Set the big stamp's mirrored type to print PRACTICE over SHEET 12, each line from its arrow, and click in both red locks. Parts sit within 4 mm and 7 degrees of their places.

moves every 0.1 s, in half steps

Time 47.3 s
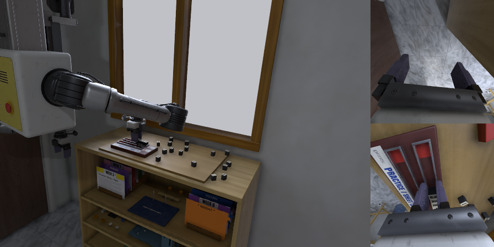C517 R440621548500600500547500588019e490568484 L324662579500600500581500442094e253606541

R506506497
hold
hold
hold
R501500499
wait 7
R500500500500500500510
hold
hold
hold
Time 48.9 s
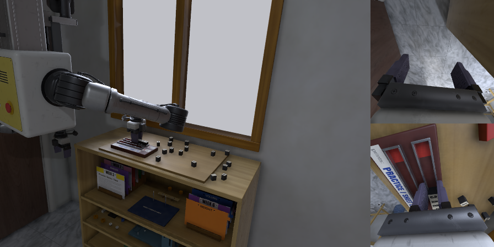C517 R440622548500600500547500588027e490568484 L325662579500600500581500442094e253606541

hold
hold
R500498500
R503482500500502500500
R507462498500506500500
R530458495500524500500
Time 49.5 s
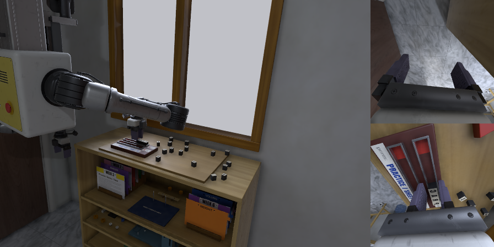C517 R442616548500600500550499587029e491567483 L324662579500600500581500442094e253606541

R556468490500548500500
R586486486500576500500
R604500484500596500500
R614510482499606501500
R617512482500608500500e517496442
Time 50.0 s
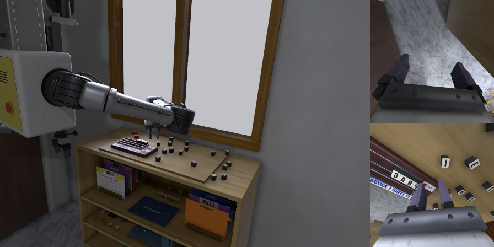C517 R463614545500600500593500536029e496565470 L325662579500600500581500442094e253606541

R618510481500608500500e515494447
R616508481500606500500e512494453
R616510481500606500500
R616510481500608497500
R616510481499608499500
